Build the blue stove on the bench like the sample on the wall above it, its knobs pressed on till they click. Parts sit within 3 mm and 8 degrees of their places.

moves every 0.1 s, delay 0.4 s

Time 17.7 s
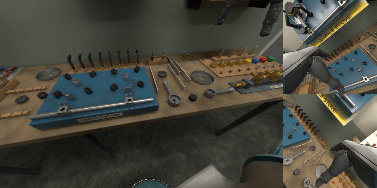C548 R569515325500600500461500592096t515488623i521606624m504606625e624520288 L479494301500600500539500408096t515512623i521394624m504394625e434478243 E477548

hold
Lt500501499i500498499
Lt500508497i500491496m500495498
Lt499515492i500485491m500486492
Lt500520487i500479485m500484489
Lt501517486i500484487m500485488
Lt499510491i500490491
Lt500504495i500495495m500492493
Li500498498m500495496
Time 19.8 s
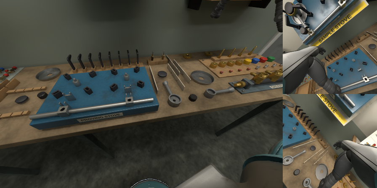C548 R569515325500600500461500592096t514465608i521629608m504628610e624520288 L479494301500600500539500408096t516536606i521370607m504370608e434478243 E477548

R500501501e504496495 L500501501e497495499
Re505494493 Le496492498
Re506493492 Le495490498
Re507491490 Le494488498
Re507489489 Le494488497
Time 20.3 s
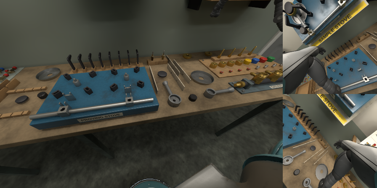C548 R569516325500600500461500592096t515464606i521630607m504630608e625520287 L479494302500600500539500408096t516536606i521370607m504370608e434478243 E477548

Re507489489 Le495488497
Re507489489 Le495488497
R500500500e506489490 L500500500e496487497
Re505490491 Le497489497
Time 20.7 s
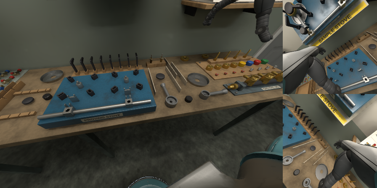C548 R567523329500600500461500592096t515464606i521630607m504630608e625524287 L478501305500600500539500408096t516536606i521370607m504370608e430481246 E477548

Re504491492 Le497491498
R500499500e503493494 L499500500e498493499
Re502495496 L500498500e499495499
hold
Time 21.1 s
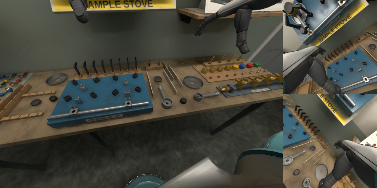C548 R565532334500600500461500592096t515464606i521630607m504630608e627528287 L476510310500600500539500408096t516536606i521370607m504370608e427484249 E477548

hold
L500500500
hold
hold
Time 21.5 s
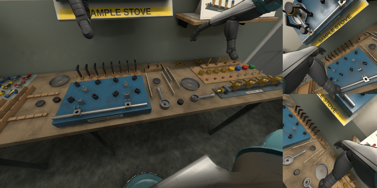C548 R564537336500600500461500592096t515464606i521630607m504630608e627530287 L475515312500600500539500408096t516536606i521370607m504370608e425486251 E477548

E502499
R500500500 E519487
E547469
E572451
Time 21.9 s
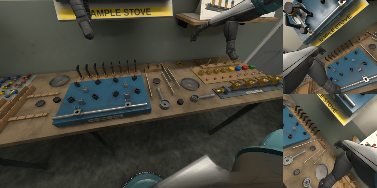C548 R564537336500600500461500592096t515464606i521630607m504630608e627530287 L475515312500600500539500408096t516536606i521370607m504370608e425486251 E477548

E581445
E567455
hold
hold
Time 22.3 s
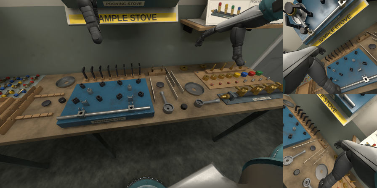C546 R569537333500600500465500594096t515464606i521630607m504630608e629531281 L478516313500600500535500406096t516536606i521370607m504370608e426487254 E480546

hold
hold
hold
hold
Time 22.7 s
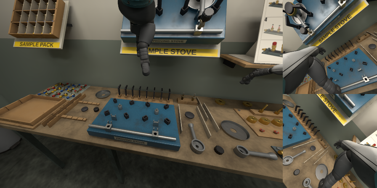C533 R599542304500600500497500600096t515464606i521630607m504630608e639536235 L507520315500600500503500400096t516536606i521370607m504370608e438492276 E499533

hold
R499495505500498499500t500505505i500495505m500495505 L493498499501502500500
R496492511500494497500t500511509i500489509m500489509 L483497497501504500500
R491500524501488494500t500512509i500487510m500487510 L468503495502507500500
R488512535502482491500t500510507i500487510m500487509 L456510493503510500500
R486522540503479489500t500506504i500488508m500487508 L451515492503511500500e440518492
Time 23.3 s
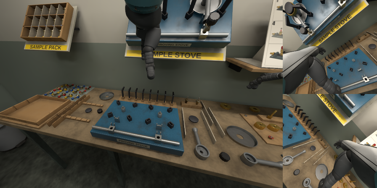C533 R600542302500600500499500600096t515464606i521630607m504630608e640536233 L509521315500600500501500400096t516536606i521370607m504370608e439492277 E500533

R485527540505479489500t500504502i500486507m500488506 L451517492503512499500e440523488
R484529537506479489500t500503502i500485505m500488504 L451518492503512499500e443528485
R483530534507479488500t500505503i500487503m500488502 L451519492503511500500e444532480
R483529532508479488500t500507504i500491501m500489500 L451519492503511500500e448535475
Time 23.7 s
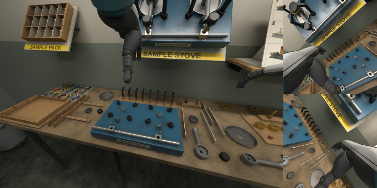C533 R598543312508600502482500598096t515475616i521617618m504617619e638531239 L496522312500600504490504401096t516536606i521370607m504370608e423495277 E500533

R483527532509479489500t500509504i500490500m500489500 L452519492503512499500e450538468
R485525535509479490500t500512504i500489500m500488500 L452520493503512499500
R487523538509479492500t500513502i500489500m500488500 L451521493503511499500
R491522542508479493500i500489500m500488500 L452522493502511499500
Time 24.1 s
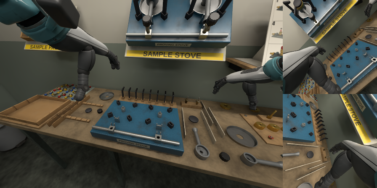C533 R592553327521597512456498590096t515480619i521601625m504604625e635530248 L478529310502600508475509404096t516536606i521370607m504370608e398507270 E500533

R494520545508479494500t500510500i500489500m500488500 L453522492502511498500
R496519546507479496500t500510500i500490500m500493500 L452523493503511498500
R498519546506480497500t500511500i500495500m500495500 L452523493503511499500
R499520545505481497500t500510500i500497500m500497500 L453524493502511499500
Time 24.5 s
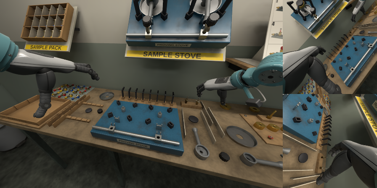C533 R585566345529589535427498568077t515494625i521586626m504587625e632532256 L454539306506599514457515411096t516536606i521370607m504370608e378525253 E500533

R500522542504483497500t500510500m500497500 L453524493502511498500e497520456
R500521532502487498500t500511500 L453525493503510498500e500518464
R500518522501491499500t501512498i500491498m500495498 L456523494503510499500
R500513512500495499500t500501500i500499500m500500499 L467518495502508499500
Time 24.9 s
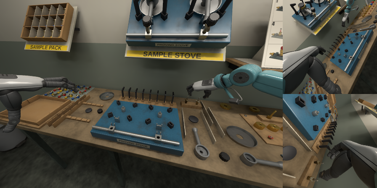C533 R582575365522583551409498542053t515507625i521574626m504576625e625536269 L434549303511598517443520420096t516536606i521370607m504370608e369540230 E500533

R501510505t500503500i500499500m500499500 L478513496501506499500
R501505501499500499500t500499500i500505500m500502501 L489506498
R501502500t500501500i500503500
hold
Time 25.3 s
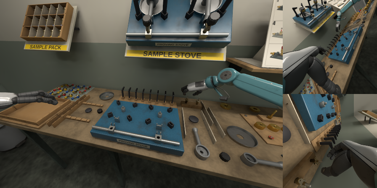C533 R581583380512581557403499523036t515520624i521571625m504572625e615543280 L414559299517597518432525431096t516536606i521370607m504370608e370547213 E500533

hold
hold
R500503500t500505500i500496500m500495500
R500507500
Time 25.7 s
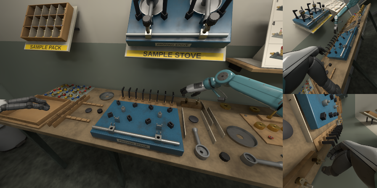C533 R582586381513582556402500521036t515521624i521573625m504572625e613544282 L408563298519596518429527435096t516536606i521370607m504370608e370548210 E500533

R500511500t500505500i500495500m500495500e500501500
R500514500t500504500i500495500m500495500
R501516500500501500500t500504500i500495500m500495500
R501516500t500504500i500495500m500495500
R500511500t499504500i500495500m500495500
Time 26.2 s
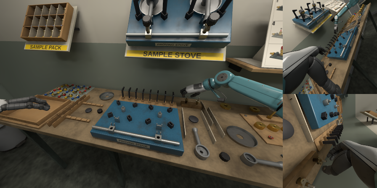C533 R582588381513582556402500522030t515524624i521570625m504569625e613545282 L408563298519596518429526435096t516536606i521370607m504370608e370548211 E500533

R499506500t499504500i500495500m500495500
Rt500504500i500495500m500495500
Rt500504500i500495500m500495500
Rt500499500i500500499m500495500
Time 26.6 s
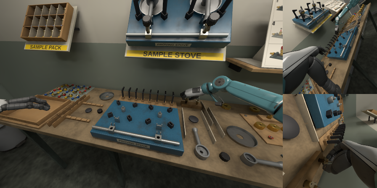C533 R582594381513582556403500522019t516529624i521564625m504563625e613547282 L408563298519596518429526435096t516536606i521370607m504370608e370548211 E500533

Rt500501500i500498500m500499500
Rt501510497i500494498m500499498
Rt502517495i499489497m500498498
R501499500t502521493i499487495m500494497
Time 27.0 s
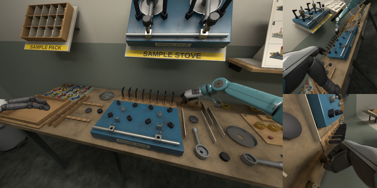C533 R582596381513582556403500522012t515532625i521560626m504558625e613548282 L408563298519596518429526435096t516536606i521370607m504370608e370548211 E500533

R501494500i499486495
R500487500
R499482499i499485494
R498478498501500500500
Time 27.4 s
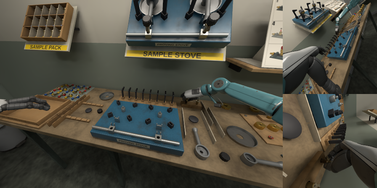C533 R582596381513582556403500522009t515534624i521559626m504556625e613548282 L408563298519596518429526435096t516536606i521370607m504370608e370548211 E500533

R492470490503500500500
R482463481505500500500e517478484
R474464474505500501500
R468470469503500501500
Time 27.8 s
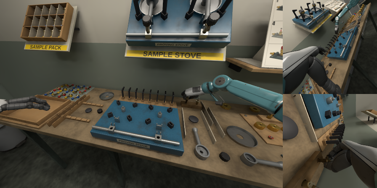C533 R581591381513582556403500522005t515536624i521559626m504553624e613546282 L408563298519596518429526435096t516536606i521370607m504370608e370548211 E500533

R464477468502501501500
R461481468502501501500
R458486468
R457490469e496486501
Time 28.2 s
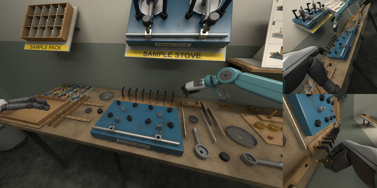C533 R575576374513578561403498523005t514536624i521558625m504553624e619538276 L408563298519596518429526435096t516536606i521370607m504370608e370548211 E500533

R455494472e491485506
R453497475
R451500477498500500500
R450504479497499500500t504518493i499484494m500498499
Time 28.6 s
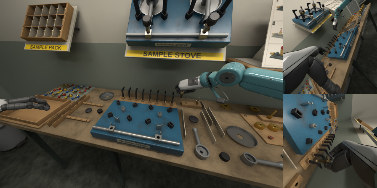C533 R558568360513576563403497523005t514536624i521558625m504553624e622532272 L408563298519596518429526435096t516536606i521370607m504370608e370548211 E500533

R450506481497499500500
R450506482497499500500e468491522
R449505481
R450504481498499500500
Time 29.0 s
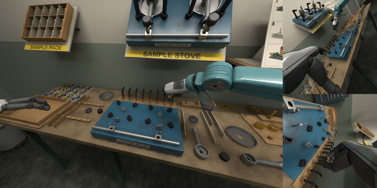C533 R538567349513577563403498523005t514536624i521558625m504553624e616527277 L408563299519596518429526435096t516536606i521370607m504370608e370548211 E500533

R451504480497499500500
R451503479498499500500
R451502477499499500500e455493513
R451501477499499500500e455493510
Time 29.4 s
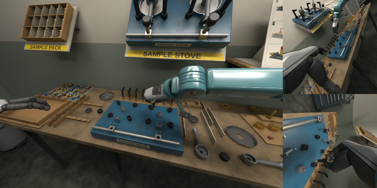C533 R519569341513579560403499522004t514537624i521559626m504553624e602524286 L408563298519596518429526435096t516536606i521370607m504370608e370548211 E500533

R452501477499499500500e454494507
R455502477
R463504480
R472505485499500500500 L500500500
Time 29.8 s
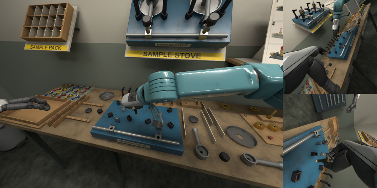C533 R494571330512581557402500521004t514537624i521559626m504553624e584522293 L408563298519597518429526435096t516536606i521370607m504370608e370548211 E500533

R482506491
R491506495
R497505498
R499503499
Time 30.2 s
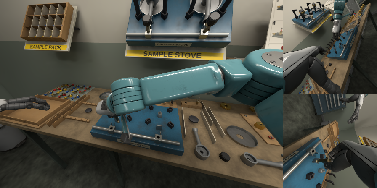C533 R477571322512581557402501520004t514537624i521559626m504553624e565520295 L408562298519596518429526435096t516536606i521370607m504370608e370548211 E500533

hold
hold
Rt503517494i499482493m501498500
hold
